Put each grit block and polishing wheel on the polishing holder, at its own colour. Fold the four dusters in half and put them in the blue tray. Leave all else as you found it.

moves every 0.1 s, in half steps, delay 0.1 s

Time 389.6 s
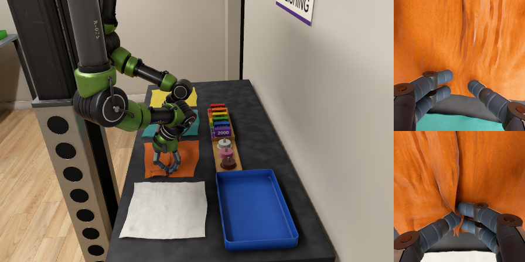C530 R466680494502600500600498505000t500494642i512506644m488507644e438583434 L464677540501600500400501495026t500523645i512479647m488478646e408578557

hold
Lm500493500
hold
hold
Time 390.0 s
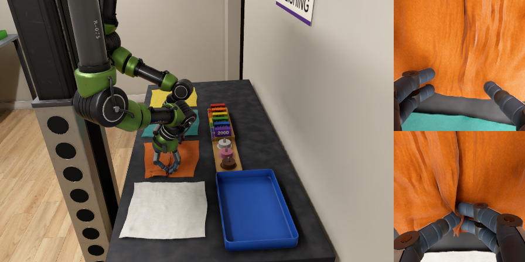C530 R466680494502600500600498505000t500494642i512506644m488507644e438583434 L464677540501600500400501495064t500541645i512460647m488460647e408578557

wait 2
L500504500
L500506500
L500508498
L500508498
L500508498
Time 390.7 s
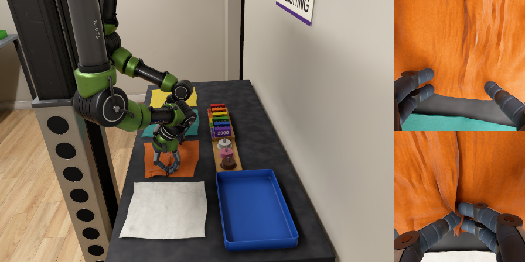C530 R466680494502600500600498505000t500494642i512506644m488507644e438583434 L464678540501600500400501495064t500541645i512460647m488460647e409578557

L500506500
L500506500
L500508500
L500508500
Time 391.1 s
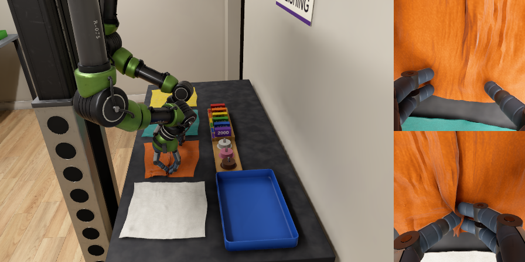C530 R466680494502600500600498505000t500494642i512506644m488507644e438583434 L464679540501600500400501495064t500541645i512460647m488460647e410578557

L500508500
hold
Lm500499500
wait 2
Lt500501501
hold
Lm500499501
hold
